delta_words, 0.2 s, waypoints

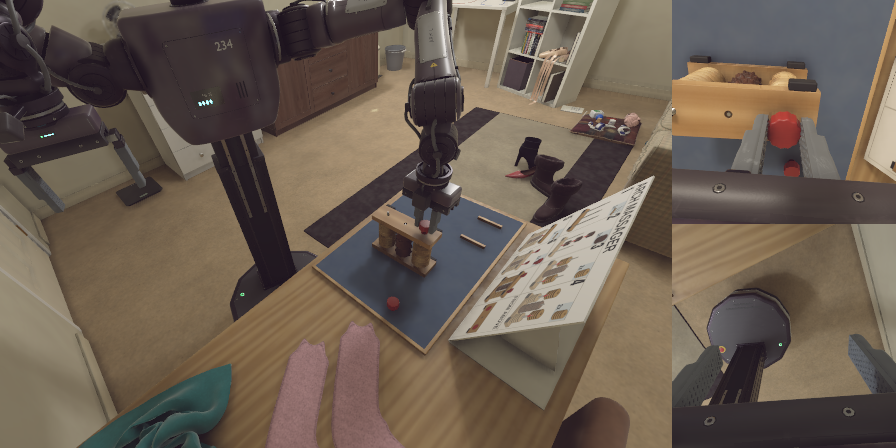R -404 265 397, 0 100 0, -90 0 -43, 110. L 164 504 520, 0 100 0, 70 0 -71, 26. Base. Camera 662, -6 68 73, 100 9 0

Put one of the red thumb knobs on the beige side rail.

R right 0 L left 1 down 2 cw 29 close 26 B500500500
